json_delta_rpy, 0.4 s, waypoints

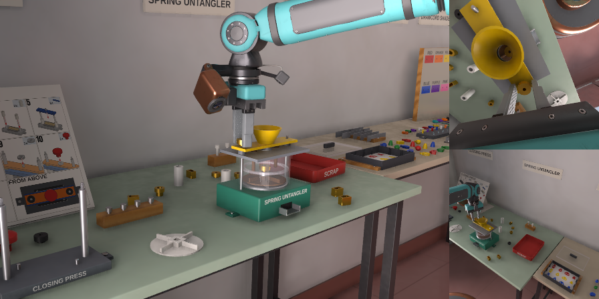R 548 200 167, -1 0 -100, -95 32 1, 31. Camera -207 982 396, 70 -68 -23, -69 -72 2

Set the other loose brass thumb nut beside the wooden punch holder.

{"arm": {"position": {"x": -0.5, "y": 0.2, "z": 0.8}, "rotation": {"roll": -0.1, "pitch": -0.5, "yaw": -59.7}}}
